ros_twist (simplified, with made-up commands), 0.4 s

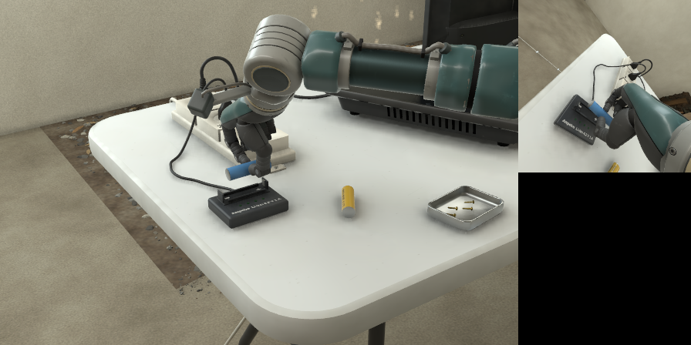R 660 -544 53, -12 -12 -98, 71 -71 0, 5, tips 22 31 107, 19 58 109, 6 45 63, -10 43 56, -22 42 50. Camera 430 274 467, 24 -87 -44, -97 -24 -4

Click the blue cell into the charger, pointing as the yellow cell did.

twist: {linear: {x: 0.005, y: 0.004, z: -0.019}, angular: {x: -0.23, y: 0.25, z: 0.08}}
gripper: {position: 0.000}
thumb: {thumb_x: 0.000, thumb_y: 0.000, thumb_z: 0.000}
index: {index_x: 0.000, index_y: 0.000, index_z: 0.000}
middle: {middle_x: 0.000, middle_y: 0.000, middle_z: 0.000}
ring: {ring_x: 0.000, ring_y: 0.000, ring_z: 0.000}
little: {little_x: 0.000, little_y: 0.000, little_z: 0.000}
